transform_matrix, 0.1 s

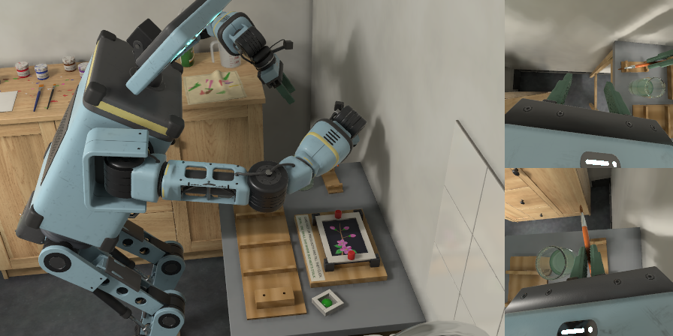R 612 8 99, -14 57 -81, 98 18 -4, 8. L 536 213 183, 55 -10 -83, -17 -99 1, 60. Base. Camera 284 -1507 1160, 6 81 -58, 99 -10 -4
right matrix: -0.125 0.982 -0.142 0.612 0.803 0.184 0.567 0.008 0.583 -0.043 -0.812 0.099; gripper: 0.008
left matrix: 0.817 -0.171 0.551 0.536 -0.139 -0.985 -0.100 0.213 0.560 0.005 -0.828 0.183; gripper: 0.060
base: 0.000 0.000 0.000

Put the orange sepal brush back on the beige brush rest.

right matrix: -0.015 0.988 -0.154 0.619 0.750 0.113 0.651 0.010 0.661 -0.106 -0.743 0.070; gripper: 0.000
left matrix: 0.817 -0.171 0.551 0.536 -0.139 -0.985 -0.100 0.214 0.560 0.005 -0.828 0.183
